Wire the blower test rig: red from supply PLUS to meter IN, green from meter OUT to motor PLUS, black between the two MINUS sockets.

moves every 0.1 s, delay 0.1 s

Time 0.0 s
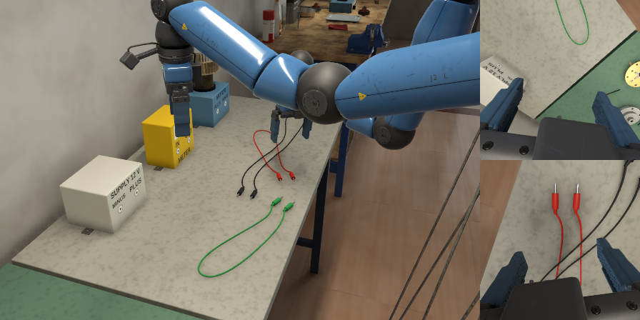C530 R539658555493600504406494467094e594623495 L471600459498600501521502402094e535569418

hold
B500498500
B501492499
B503483499
L500500503 B505475499
B506468498
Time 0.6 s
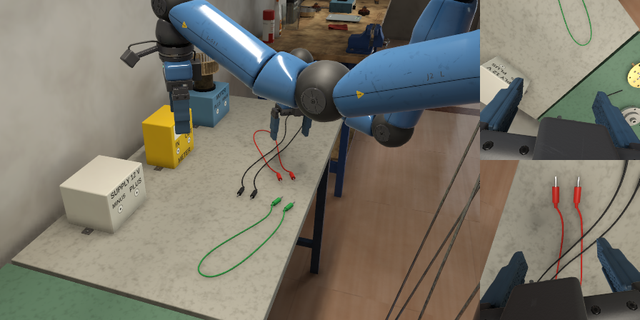C530 R538658559493600504406494467094e593623499 L470600463498600502521502402094e535569421

B507461497
B508455497
B508451497
B509447497
B510444497
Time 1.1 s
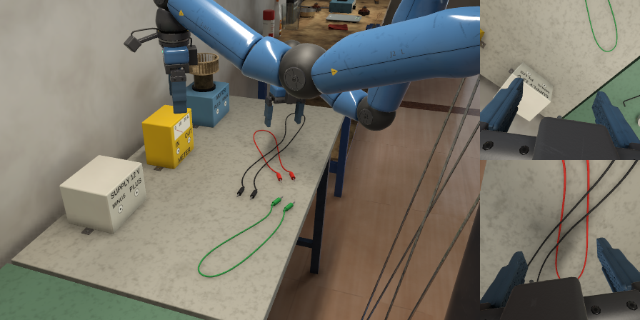C530 R535659585493600504405494469094e590623522 L466600490498600501519502402094e531569445

B510443496
B510443496
B510443496
B509444497
B509447497
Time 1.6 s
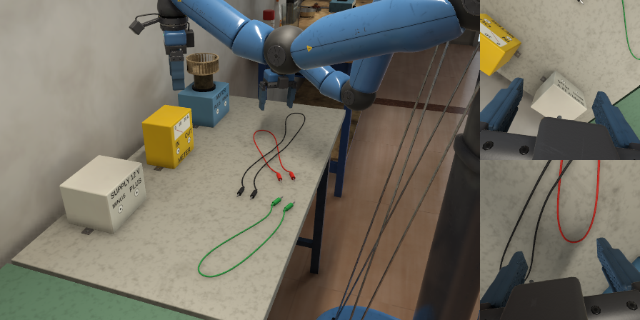C530 R532659619493600504405494470094e586623554 L462600525498600501518502402094e526569478

B508451497
B507457497
B506463497
B506469498
B505476499
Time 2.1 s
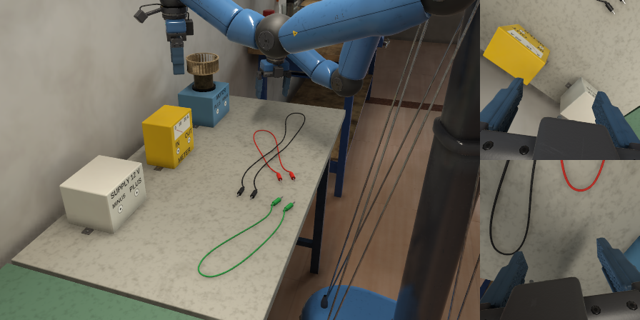C530 R531659645493600504404494471094e584623581 L459600552498600501517501401094e522569505

B503484499
B501492499
hold
hold
hold
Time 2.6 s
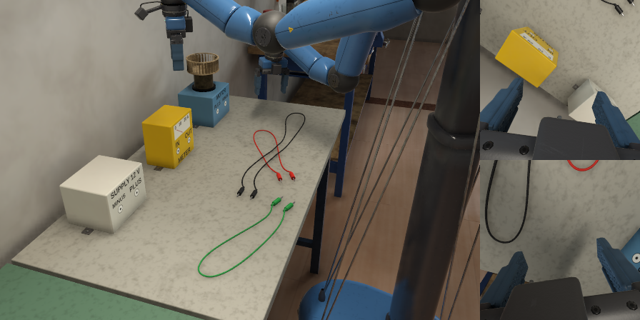C530 R530659651493600504404494471094e583623589 L458600558498600501517501401094e521568514

hold
hold
hold
hold
hold
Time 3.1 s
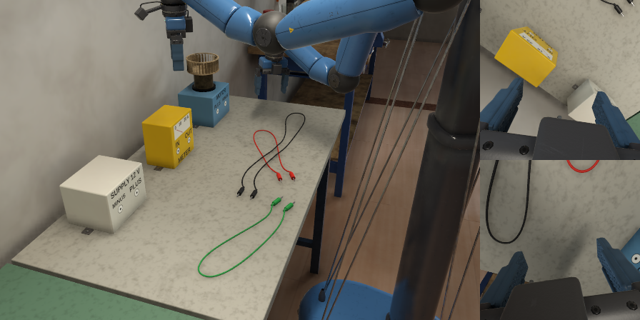C530 R530659651493600504404494471094e583623589 L458600557498600501517502401094e521569513

hold
R500499499500502500460
R500500500499511500460
R500500500498522501460
R500500500498531502500
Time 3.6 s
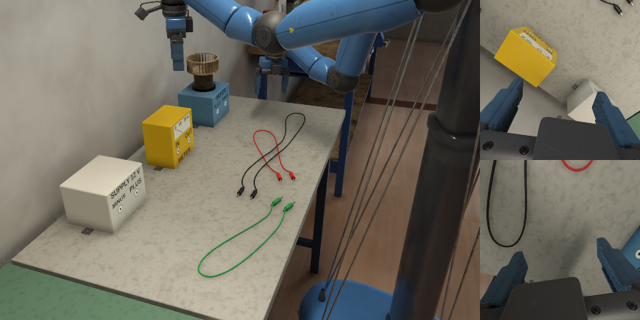C530 R530659650493600504402494483094e583623589 L459600557498600501517502401094e521569513

R501500500498536501500
R501499500497537501460
R500499500497537502460
R500500500498533501500
R500500498498526501500
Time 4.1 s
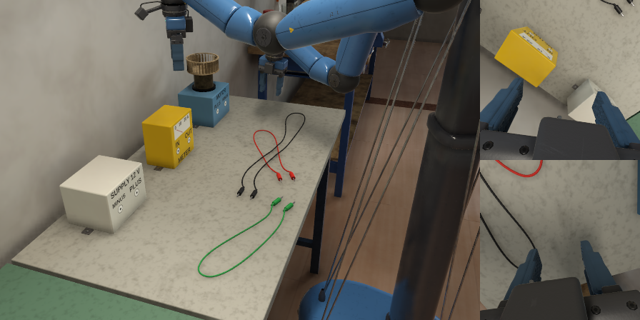C530 R530659650493600504413492549048e583623589 L459600557498600501517502401094e521569513

R498500490497513501500
R495501479497500502500
R492501466496492503500
R491501455494488503500
R492501450493487503500
